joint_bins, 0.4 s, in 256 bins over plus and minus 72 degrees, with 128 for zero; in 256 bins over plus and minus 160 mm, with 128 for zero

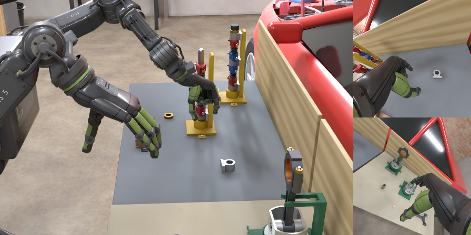R joints 129 81 -84 99 92 -98 18, 398 -447 379, 0 0 -100, 100 0 0, 96, tips 15 -12 123, 21 106 124, 4 106 125, -13 107 122, -28 104 102. L joints 112 23 -117 92 70 -70 109, 591 99 164, 10 -15 -98, -86 -51 -1, 37, tips 15 -11 125, 15 -82 126, 6 -43 75, -10 -40 66, -21 -39 59. Torso joints 330. Base. Camera 486 -1194 816, 1 89 -46, 100 -2 -2

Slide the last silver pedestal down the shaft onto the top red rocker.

128 128 128 128 128 128 128 255 128 128 128 128 128 128 128 128 128 128 128 128 128 128 128 110 117 129 101 127 154 93 99 128 128 128 128 128 128 128 128 128 128 128 128 128 128 128 128 128 128 128
